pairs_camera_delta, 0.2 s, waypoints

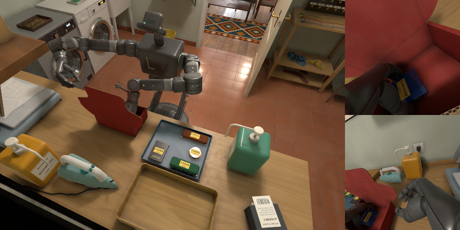R -510 -174 996, 71 65 28, -41 70 -59, 20, tips 15 29 124, 21 64 126, 4 64 125, -12 65 122, -28 67 109. L -253 34 1096, -3 63 78, 36 -72 59, 78, tips 15 -1 124, 21 -94 125, 4 -94 125, -13 -94 122, -26 -85 110. Base. Camera 897, 3 -63 -77

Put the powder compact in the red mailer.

R: grip=-1 thumb thumb_x=+0 thumb_y=+0 thumb_z=+0 index index_x=+0 index_y=-1 index_z=+0 middle middle_x=+0 middle_y=+0 middle_z=+0 ring ring_x=+0 ring_y=+0 ring_z=+0 little little_x=+0 little_y=+0 little_z=+0 | L: position x=+0 y=+0 z=+0 grip=+2 thumb thumb_x=+0 thumb_y=+2 thumb_z=+0 index index_x=+0 index_y=+0 index_z=+0 middle middle_x=+0 middle_y=+0 middle_z=+0 ring ring_x=+0 ring_y=+0 ring_z=-1 little little_x=-1 little_y=-8 little_z=-2 | base forward=+0 left=+0 turn_left=+0.0
